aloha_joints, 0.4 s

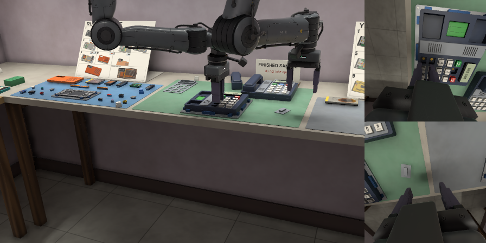R joints -22 -12 25 116 -33 -92 5, 272 -310 101, 0 0 -100, 0 -100 0, 71. L joints -4 8 -59 97 13 -88 131, 227 -31 57, 0 2 -100, 100 -9 0, 19. Torso joints 575. Base. Camera -986 -480 494, 83 41 -38, 42 -91 -6
[-0.075, 0.138, -1.038, 1.686, 0.232, -1.541, 2.293, 0.20, -0.381, -0.216, 0.438, 2.032, -0.583, -1.601, 0.093, 0.76, 0.575, 0.000, 0.000, 0.000]

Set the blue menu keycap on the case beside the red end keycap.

[-0.232, 0.219, -0.661, 1.826, -0.128, -1.505, 1.701, 0.28, -0.381, -0.215, 0.438, 2.032, -0.583, -1.601, 0.093, 0.76, 0.575, 0.000, 0.000, 0.000]
